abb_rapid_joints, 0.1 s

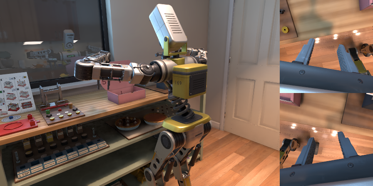R joints 102 57 -79 128 93 -97 45, 381 -202 196, 28 -1 -96, 41 -91 12, 49. L joints 134 78 -118 127 94 -86 22, 376 312 175, 27 0 -96, -41 -91 -11, 51. Torso joints 416. Base. Camera -734 790 453, 79 -55 -27, -57 -82 -4
T_ROB_R: MoveAbsJ [102.0,57.5,-79.5,127.7,92.6,-97.3,45.1], vmax, fine, tool0;
T_ROB_R: g_MoveTo 49.2;
T_ROB_L: MoveAbsJ [133.9,78.1,-118.5,126.9,94.0,-86.2,22.4], vmax, fine, tool0;
T_ROB_L: g_MoveTo 50.5;
Set_torso [415.9];
Set_base [0.0,0.0,0.0];

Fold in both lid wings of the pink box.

T_ROB_R: MoveAbsJ [102.0,57.3,-79.5,127.6,92.5,-97.3,45.1], vmax, fine, tool0;
T_ROB_L: MoveAbsJ [133.9,78.3,-118.5,126.9,94.0,-86.2,22.2], vmax, fine, tool0;
Set_base [-1.1,0.0,-2.8];
